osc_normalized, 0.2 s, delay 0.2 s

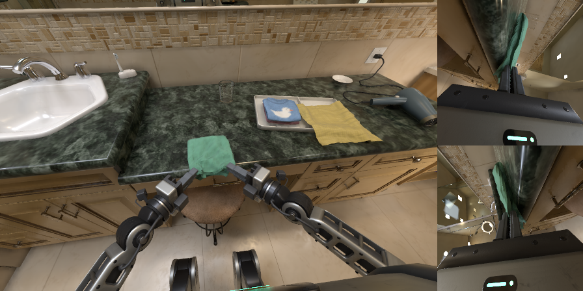R 387 -77 20, 73 67 -14, -10 -10 -99, 4. L 380 44 19, 78 -60 -14, 11 -9 99, 4. Base. Head -6 48. Camera 118 -8 433, 67 -7 -74, -10 -99 0

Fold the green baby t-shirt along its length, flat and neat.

[0.010, -0.017, 0.054, -0.008, 0.054, 0.001, 0.95, 0.007, 0.013, 0.053, 0.001, 0.056, -0.001, 0.94, 0.000, 0.000, 0.000, 0.000, 0.000]
